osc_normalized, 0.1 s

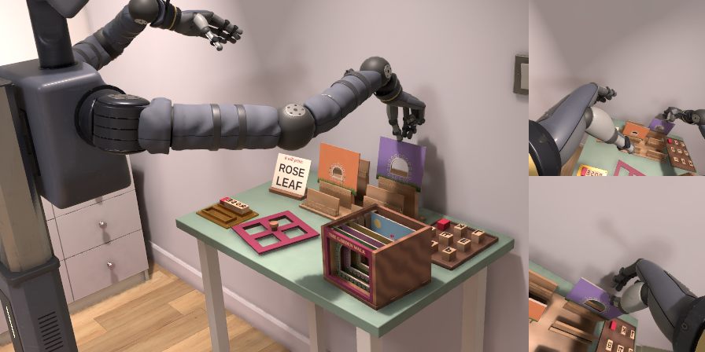R 783 -302 218, 7 0 -100, 100 2 7, 13, tips 15 33 124, 23 61 126, 7 60 125, -10 40 66, -21 39 60. L 506 30 480, 44 -65 -62, -87 -49 -10, 96, tips 15 12 123, 21 -106 124, 4 -106 125, -13 -107 122, -28 -104 102. Base. Camera -427 -1328 765, 55 74 -38, 78 -62 -8

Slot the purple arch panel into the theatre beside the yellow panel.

[-0.006, -0.003, -0.028, 0.000, 0.000, 0.000, 0.92, 0.000, 0.000, 0.000, 0.000, -0.006, 0.000, 0.000, -0.006, 0.000, 0.000, 0.000, 0.000, 0.000, 0.000, 0.000, 0.000, 0.000, 0.000, 0.000, 0.000, 0.000, -1.00, 0.000, 0.000, 0.000, 0.000, 0.000, 0.000, 0.000, 0.000, 0.000, 0.000, 0.000, 0.000, 0.000, 0.000, 0.000, 0.000, 0.000, 0.000]
